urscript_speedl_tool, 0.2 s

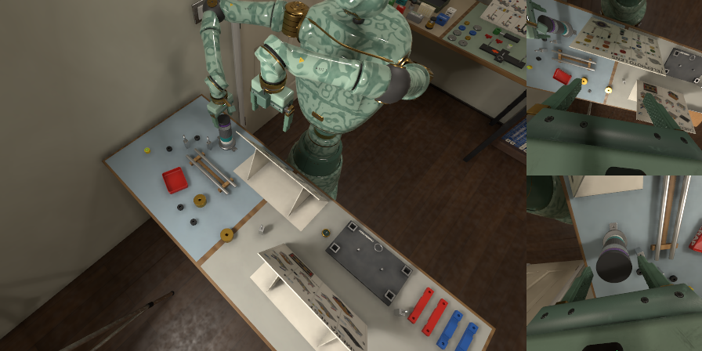R -155 976 826, 2 100 0, -60 1 -80, 80. L 36 648 560, 0 100 0, 76 0 -65, 110. Base. Camera 1941, 2 87 49, 100 -2 0

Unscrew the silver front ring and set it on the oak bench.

speedl(in_tool([0.001, -0.001, 0.102, 0.00, 0.00, 0.00]), a=5) # right
rq_move(70) # right
speedl(in_tool([0.000, 0.000, 0.000, 0.00, 0.00, 0.00]), a=5) # left
rq_move(0) # left
set_base([0.000, 0.000, 0.00])
